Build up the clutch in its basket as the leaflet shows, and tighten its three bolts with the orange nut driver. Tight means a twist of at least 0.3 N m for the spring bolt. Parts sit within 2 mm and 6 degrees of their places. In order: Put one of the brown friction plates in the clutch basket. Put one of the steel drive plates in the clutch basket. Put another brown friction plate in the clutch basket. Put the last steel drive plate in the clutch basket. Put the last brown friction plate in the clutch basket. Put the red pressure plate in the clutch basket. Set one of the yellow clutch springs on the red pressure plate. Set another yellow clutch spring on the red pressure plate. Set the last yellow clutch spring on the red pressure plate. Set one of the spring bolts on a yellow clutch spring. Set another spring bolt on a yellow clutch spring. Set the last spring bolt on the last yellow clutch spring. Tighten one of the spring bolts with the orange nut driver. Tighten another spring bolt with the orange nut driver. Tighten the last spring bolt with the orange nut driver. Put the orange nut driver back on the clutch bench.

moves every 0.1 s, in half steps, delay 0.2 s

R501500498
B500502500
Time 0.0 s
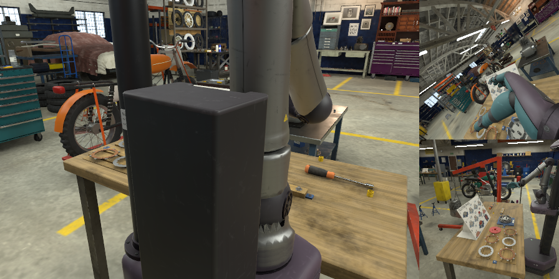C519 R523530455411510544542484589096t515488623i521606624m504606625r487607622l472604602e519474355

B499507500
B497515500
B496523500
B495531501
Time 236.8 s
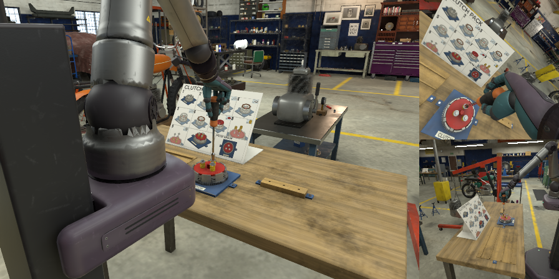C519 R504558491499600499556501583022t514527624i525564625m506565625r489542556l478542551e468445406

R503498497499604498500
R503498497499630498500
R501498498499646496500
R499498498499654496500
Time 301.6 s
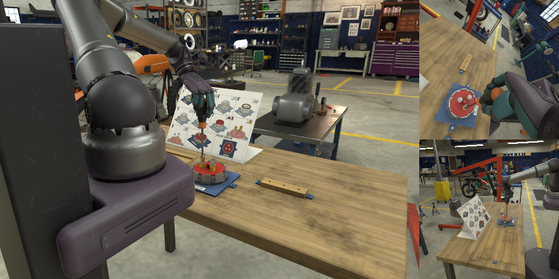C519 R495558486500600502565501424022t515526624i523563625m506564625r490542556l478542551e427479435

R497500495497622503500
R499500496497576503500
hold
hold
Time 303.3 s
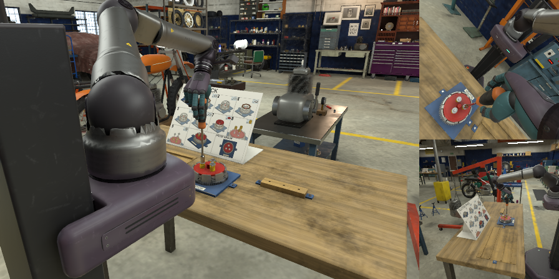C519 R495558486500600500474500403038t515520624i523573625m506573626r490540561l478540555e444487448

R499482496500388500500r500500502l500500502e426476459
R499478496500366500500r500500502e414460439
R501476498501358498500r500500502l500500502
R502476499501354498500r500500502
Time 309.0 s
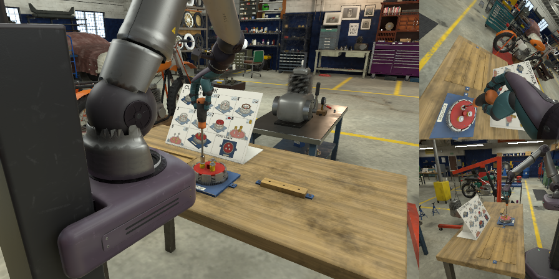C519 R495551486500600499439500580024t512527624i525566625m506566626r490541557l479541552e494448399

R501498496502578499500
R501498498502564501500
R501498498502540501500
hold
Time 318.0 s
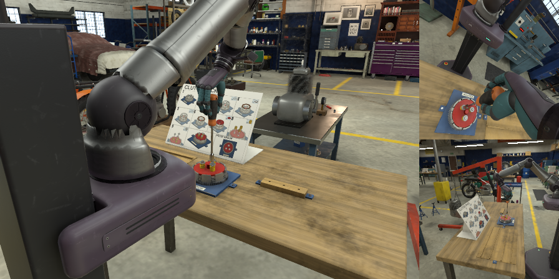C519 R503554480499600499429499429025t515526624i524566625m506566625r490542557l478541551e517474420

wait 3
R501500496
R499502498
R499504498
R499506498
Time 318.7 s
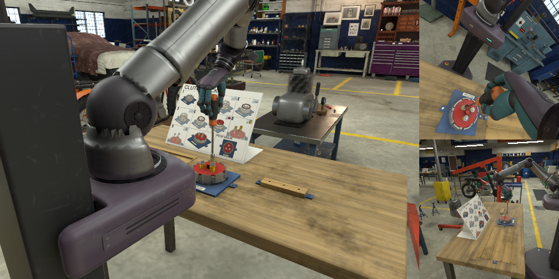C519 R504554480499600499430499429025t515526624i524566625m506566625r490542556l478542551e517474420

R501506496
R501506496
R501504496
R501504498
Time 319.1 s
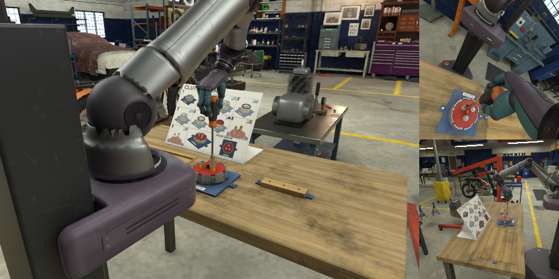C519 R504555480499600499430499429025t515526624i524566625m506566625r490542556l478542551e517474420

R499504498
R501498498
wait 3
R499498496
hold
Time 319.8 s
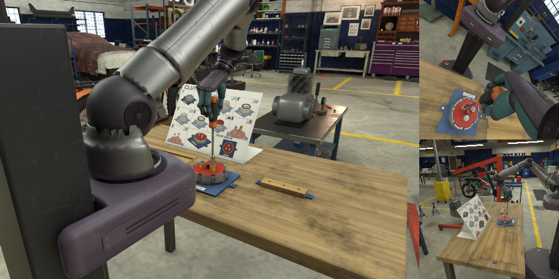C519 R504556480499600499430499429025t515526624i524566625m506566625r490542556l478542551e517475420

hold
R499498498500522500500
R499500498500554500500
R499500496502582501500
R499500496502596501500
R501500496502602501500
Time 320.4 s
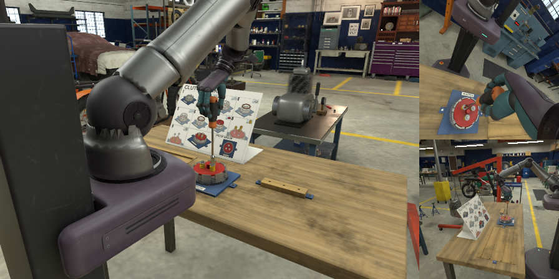C519 R503556480500600499419499441025t515526624i524566625m506566625r490542556l478542551e517474419

R501498498500604500500
R501498498499606502500
R501498498501606502500
R501498498502606501500
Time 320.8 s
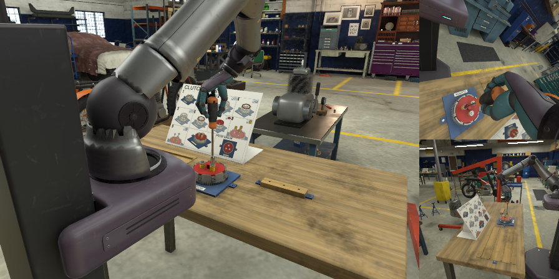C519 R503556480500600500400500492025t514526624i524566625m506566625r490542556l478542551e519468409

R501498496502606501500
R501498496502606501500
R501498496502604501500m500493498r500501499
R501498496502604501500
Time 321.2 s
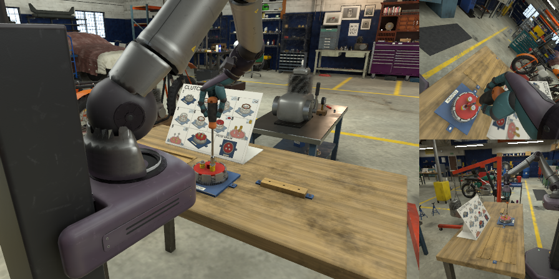C519 R503556480500600501413499548025t514526624i524566625m506566625r490542556l478542551e515459398

R501498498500604500500
R501500496500606500500
R501500496500606500500
R501500496502596499500
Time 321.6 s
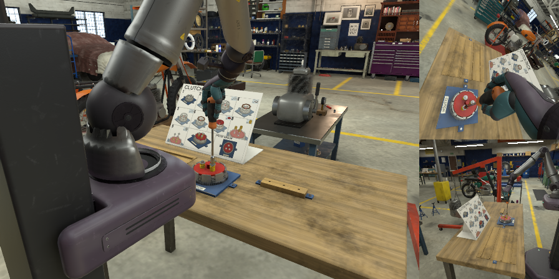C519 R503556480500600501453499588025t514526624i524566625m506567625r490543556l478542551e505450391

R501500496502580499500
R501498498502566499500
R501498498500558500500
R501498498500552500500e415490525
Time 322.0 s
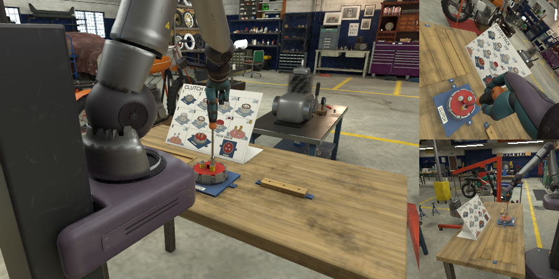C519 R504557480500600501502499600025t514526624i524566625m506567625r490543556l478542551e490444390

R501498498500546500500
R501498498500544500500
R499498498500542500500
R499498498501540498500
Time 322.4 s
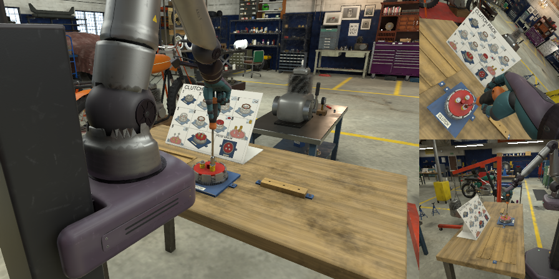C519 R504557480500600501530499595025t514526624i524566625m506567625r490543556l478542551e477442394

R501498498501540498500e410510528
R501498498501540498500
R501498498500546500500
R501498498502558501500e385532537
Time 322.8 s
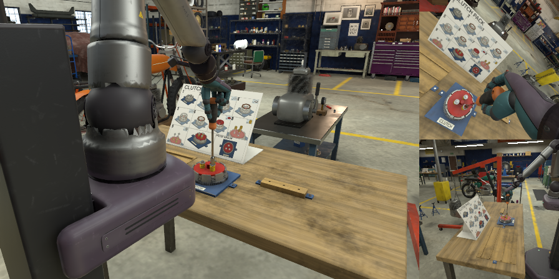C519 R503557480500600500550499586025t514526624i524566625m506566625r490543556l478542551e463443399

R501498498502568499500
R501498498501576498500e366558546
R501496498501594498500e361578555
R502498499501616498500
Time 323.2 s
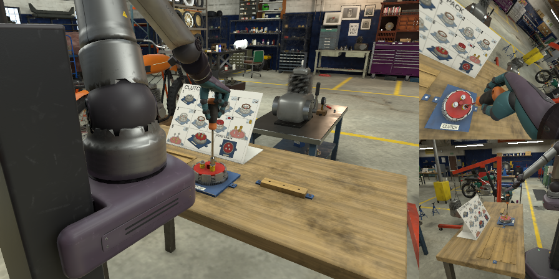C519 R504557480500600500575500567025t514526624i524566625m506566625r490543556l478542551e447447405

R502498499501632498500
R498498499502642499500
R498498499502646499500
R499500498500648500500
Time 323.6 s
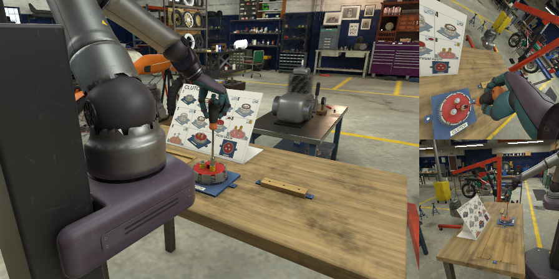C519 R504557480501600500599499511025t514526624i524566625m506567625r490543556l478542551e425461415

R499500498499648502500
R499502498499648502500
R499502498499648502500
R499502496499648504500t504517495
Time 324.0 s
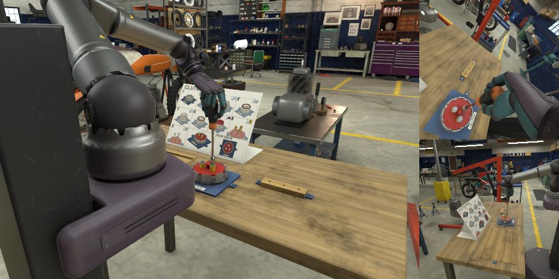C519 R504557480502600501577499436025t514526624i524566625m506567625r490543556l478542551e421479431

R501502496501648504500
R501502496501646504500
R501502496501616504500
R501502496498572506500
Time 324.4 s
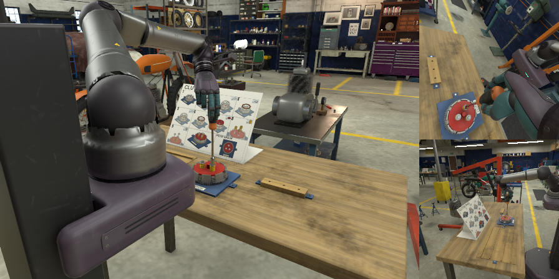C519 R504557480502600500506500400025t515526624i524566625m506566625r490543556l478542551e434489445

hold
R501500498
Rt502516495i498490497
hold
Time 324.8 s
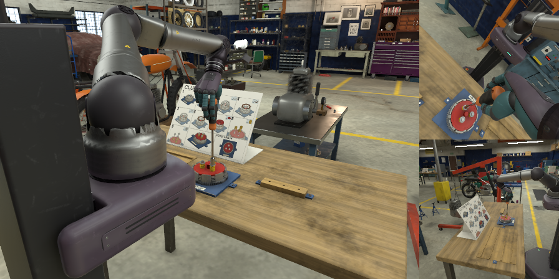C519 R503557480501600499467499406025t515526624i524566625m506566625r490543556l478542551e445491450

R501500496502500501500t501515497i499491498
Rt501507499i500496499m500497499
R501500498t501500500i500501500m500501500
Rt500498500i500503500m500503500
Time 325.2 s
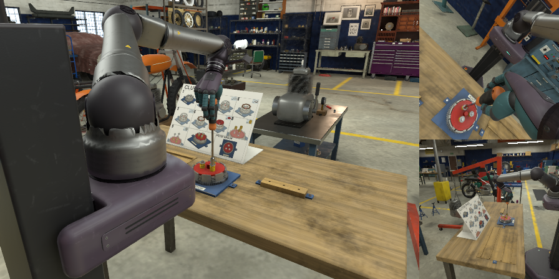C519 R504557480500600499466499406025t515526624i523566625m506566625r490543556l478542551e446491450

Rt500496500i500505500m500505500
R501500496t500496500
Rt500498500i500504500m500504500r500499502l500499501
Rt500499500r500498504l500498504
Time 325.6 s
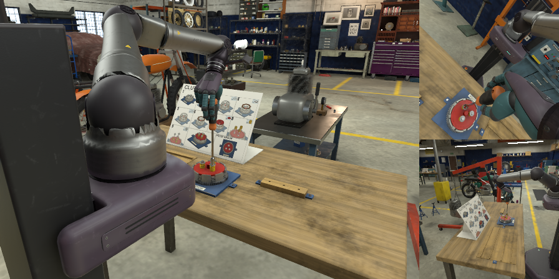C519 R504558480500600499466499406032t515523624i524570625m506570625r490543556l478542551e446491450

Rr500498507l500499503
R501498496500466500500l501499505e474506495
R501498496502420499500
R501498498502378499500r500500502l500500503
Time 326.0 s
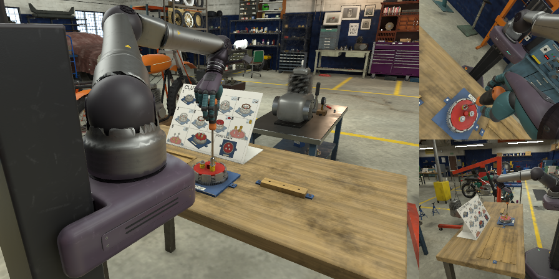C519 R504558480500600499466499406037t515521624i524573625m506573625r490541561l478540554e446491450

R501496498502356499500r500500502l500500502
R501496496501346498500r500500502l500500502
R503496497499342498500r500500502e402440408
R503496497499342498500
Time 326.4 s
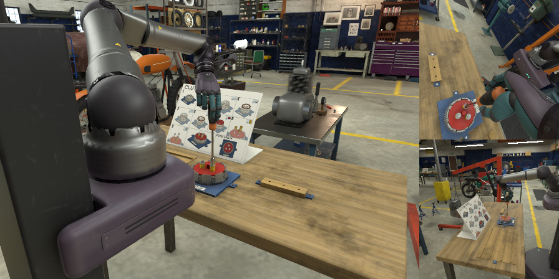C519 R504558480500600502528501404037t515521624i524573625m506573625r490541564l478540558e435489445

R501496498499342498500
R501496498499342498500
R499498498501342496500
R499500498501342496500
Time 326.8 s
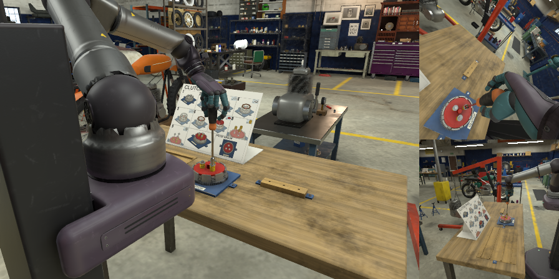C519 R504557480499600501591501458037t515521624i524573625m506573625r490541566l478540559e422477430

R497502497501344496500
R497500497503366497500
R496496499505398497500
R496494499505426497500
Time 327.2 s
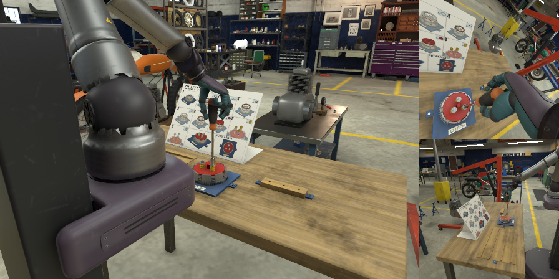C519 R505558480499600499591502541037t515521624i524573625m506573625r490541566l478540559e430457414

R496494499502444499500e595464461
R499496498502450499500
R501496498502454501500e593478467
R502494499502454501500
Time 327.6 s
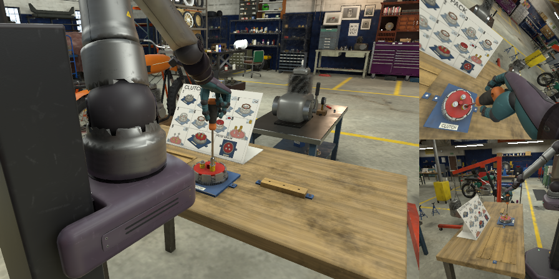C519 R504558480500600500566500575037t515521624i524573625m506573625r490541566l478540559e450446405

R501494498502454501500
R501494498502456501500e593490467
R501494496502456499500
R499496498502458499500
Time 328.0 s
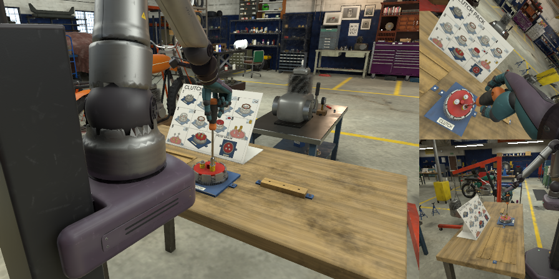C519 R504558481500600500545500589037t515521624i524573625m506573625r490541566l478540559e466443400

R501496498502458501500
R501496498500458500500e574508476
R501496498500456500500e564510479
R499496498502444501500
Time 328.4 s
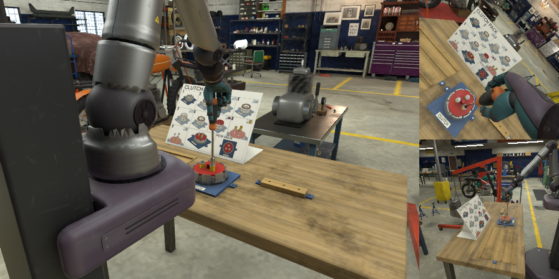C519 R504558480500600500523500597037t515521624i524573625m506573625r490541566l478540559e479443395

R499496498502426501500e591522483
R501496498502408501500
R501496498502388501500
R501496498502368501500
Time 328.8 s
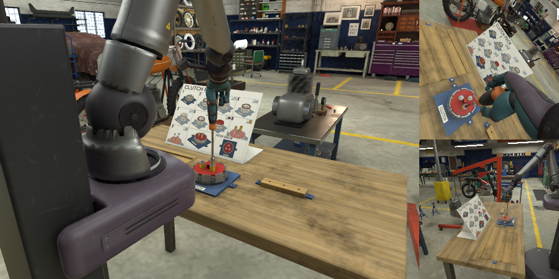C519 R504558480500600500491500600037t515521624i524573625m506573625r490541566l478540559e491445391

R501498496502354501500
R502498494502348501500
R502500492502344501500
R502500492501344498500
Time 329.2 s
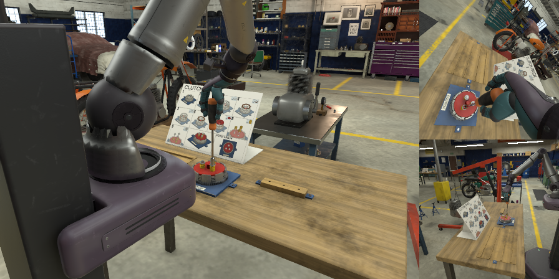C519 R503557481500600501428500569037t515521624i524573625m506573625r490541566l478540559e508453393

R504502495499344498500e532582603
R504502495499344498500
R501502496499344498500
R501500496499344498500t500502500i500498500m500498500
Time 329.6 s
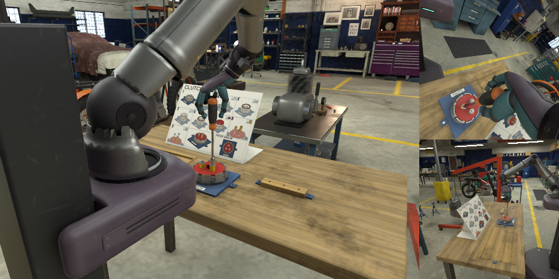C519 R504557480500600502400500491037t515521624i524573625m506573625r490541566l478540559e519466405

R499500498497378497500t500505500i500495500m500495500
R499498498497424497500i500495500m500495500
Rt500504500i500495500m500495500
Rt500499500i500495500m500499500
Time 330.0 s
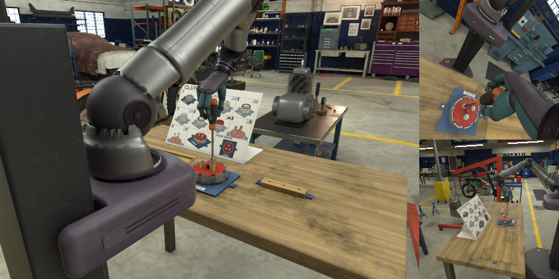C519 R504557480499600502435501424031t515524624i524570625m506570625r490541566l478540559e518475419

Ri500495500
R501500498i500494500
Rt500506499i500499499m500497499
Rt501512498i499498499m500495499r500500497l501500498
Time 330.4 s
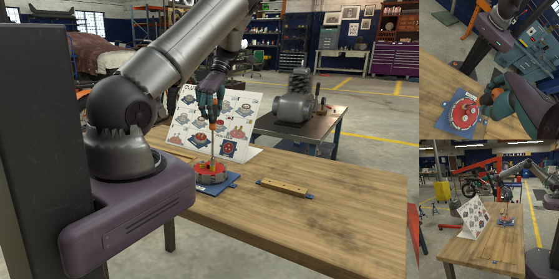C519 R504557480500600501442501418029t515523624i524565626m506568626r490541566l478540559e517475422

Rt501511498i499499499
Ri499496499m500496499r500500497l501500497
R499498498500534500500t501510498i499495499m500494498r500500497
R499500498500580500500t501511497i499494498l500500498
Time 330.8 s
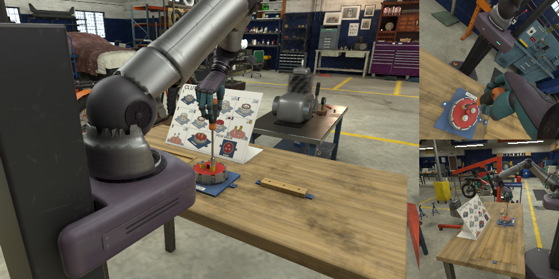C519 R504557480500600501442501418026t515525624i524565625m506568626r490540563l479540557e517476422

R501500496500622500500r500500497l500500498
R501498496501644502500t501513497m500493497r500500497l500500498
R501498498501654502500t501515496i499494498l500501498
R501498498501656502500t501517496i499493498m500492497r500501497l500501498
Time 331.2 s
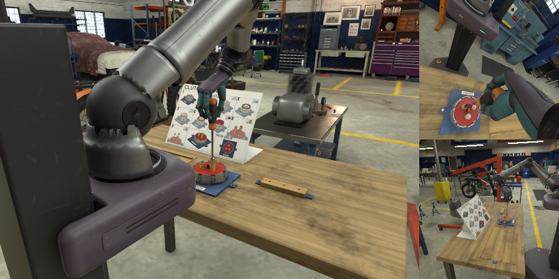C519 R504557480501600501414501449025t515525624i523564625m506567625r490540560l479540554e519473417

R500498500501658502500l500501498
R502498499501658502500
R502498499501660502500r499501499l500501499e421416422
R503498497501658502500
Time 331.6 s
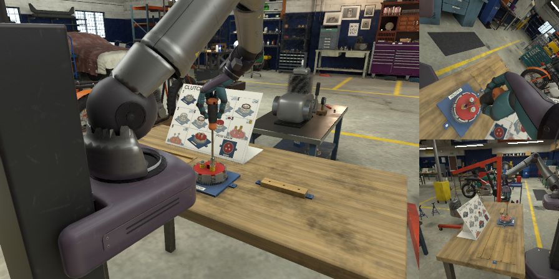C519 R503557481501600501405500530025t515526624i523564625m506567625r491541557l479541552e518463402

R506500495501648502500
R506500495502634501500t502516496r500502499
R506500495500620500500
R504500495500598500500
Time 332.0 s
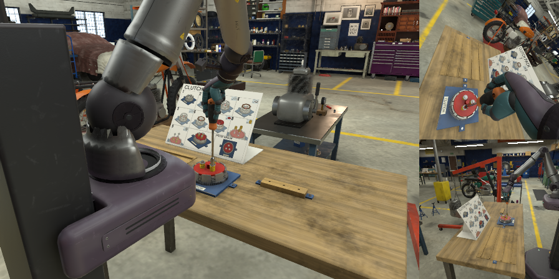C519 R504557481500600500459500591025t515526624i523564625m506567625r490542556l478542551e504450392

R501498496502574499500
R501498496502556499500
R501500498502548499500
R501500498500544500500e427494520
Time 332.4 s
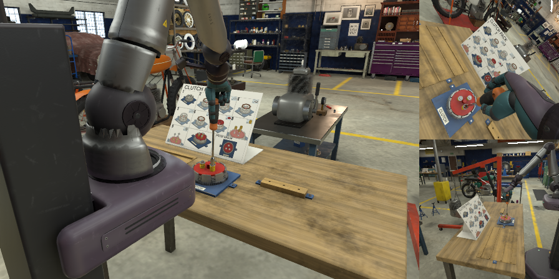C519 R504557480499600500510500599025t515526624i523564625m506567625r490543556l478542551e488444392

R501500498500542500500
R501500498500542500500
R501500498501542498500
R499500496501544498500
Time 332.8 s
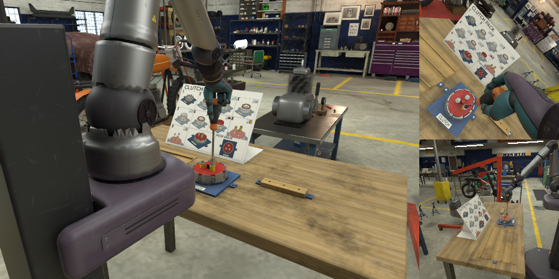C519 R504557481499600500534500594025t515526624i523564625m506567625r490543556l478542551e476443396

R499500496501544498500e399514533
R501500496501546498500
R503500497501546498500e405522530
R502498499500546500500
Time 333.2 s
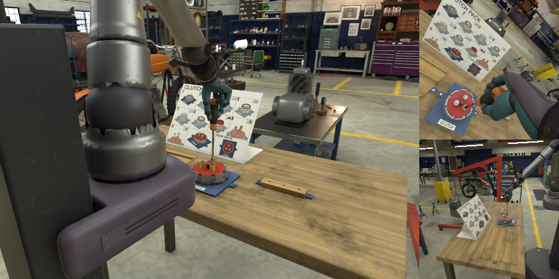C519 R504557480499600501555500583025t515526624i523564625m506567625r490543556l478542551e461443401

R501500496498548499500
R503500497498570499500e378556545
R501500496498604499500
R501498498499632498500e347616580
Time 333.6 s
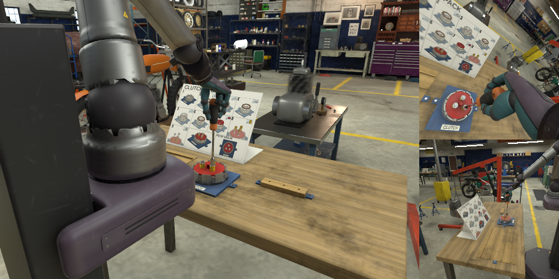C519 R504557480499600501575500566025t515526624i523564625m506567625r490543556l478542551e448447405

R498498499499648498500
R499498498499654498500
R499500496499656498500
R497500495498656499500
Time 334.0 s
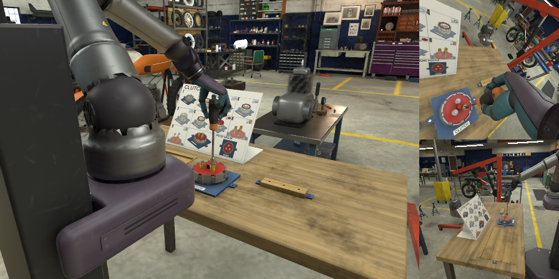C519 R504557480499600501600501502025t515526624i523564625m506567625r490543556l478542551e426462417

R497500495498658501500t503516496m499491497
R497500495498658501500
R497500495497658503500
R497500495497656503500
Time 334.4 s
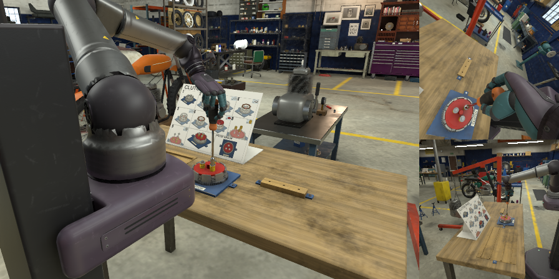C519 R504557480500600502567501426025t515526624i523565625m506567625r490543556l478542551e423480434

R497500495498654506500
R499500496498622506500e587528544
R499498496498576506500
hold
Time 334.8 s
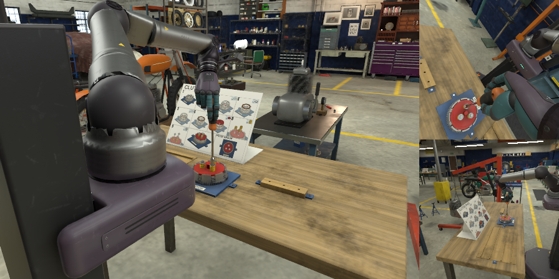C519 R504558480502600502489502401025t516526624i523565625m506567625r490543556l478542551e439489447

Rm500492497
Rt501511497i500495499m500494498
hold
Rt501510498i500496499m500495498
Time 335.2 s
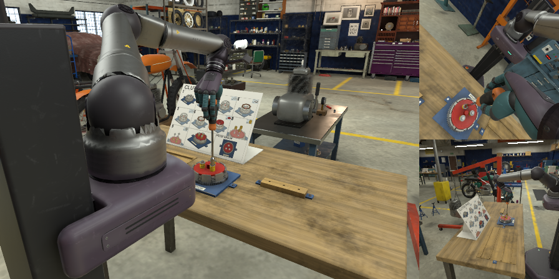C519 R504557480500600501466501406025t516526624i523565625m506567625r490543556l478542551e445491450

Rt500505499i499498499m500498499
Rt500499500i499500500m500501500
Rt500498500i500503500m500502500
Rt500496500i500505500m500504500
Rm500504500
Ri500504500r500499502l500499501
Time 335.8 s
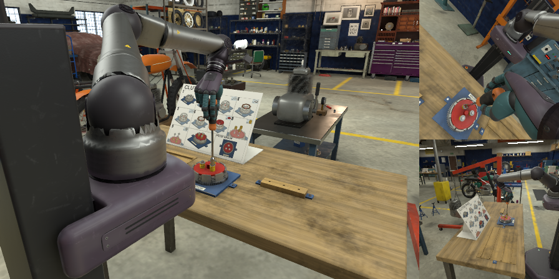C519 R504557480500600501466501406028t516524624i524566625m506569625r490543556l478542551e446491450

Ri500503500r500498503l501498503
Rr500498507l501497504
R501500496500468500500m501501500r500500504l501499505
R501500496501420498500i500501500r500500502
